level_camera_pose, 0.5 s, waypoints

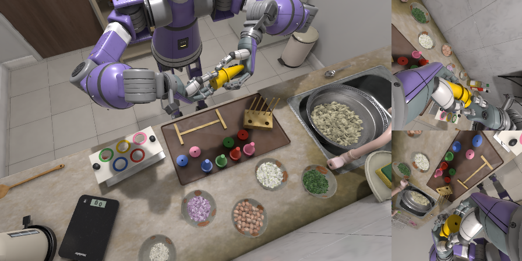R 41 456 376, 87 0 50, -6 99 12, 46, tips 14 16 124, 24 77 126, 6 76 125, -10 43 56. L 72 455 394, -85 6 -52, -42 -67 61, 33, tips 14 -21 124, 24 -69 125, 7 -70 124, -10 -43 56. Base. Camera 855, -2 90 44, 100 2 0
R510614344587500550494599512046t500500500i500500500m500500500r500500500 L518614349415506448458433561033t500500500i500500500m500500500r500500500 B500500500

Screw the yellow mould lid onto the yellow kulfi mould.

R510614344587500550503600495062t501493500i500508500m501511500r500498506 L518614348414506449473410534018t503470491i498515496m499516494
